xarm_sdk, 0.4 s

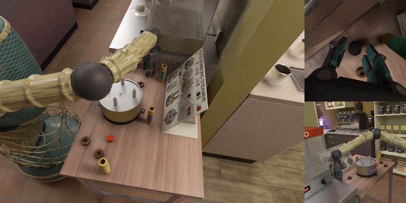R 752 206 46, 0 0 -100, 53 -85 0, 49. Camera 709 -580 756, 7 61 -79, 100 1 10
arm.set_servo_cartesian([751.7, 206.2, 46.1, 179.7, -0.1, 32.3])
arm.set_gripper_position(375)

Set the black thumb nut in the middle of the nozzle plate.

arm.set_servo_cartesian([751.8, 206.7, 26.1, 179.8, -0.2, 32.3])
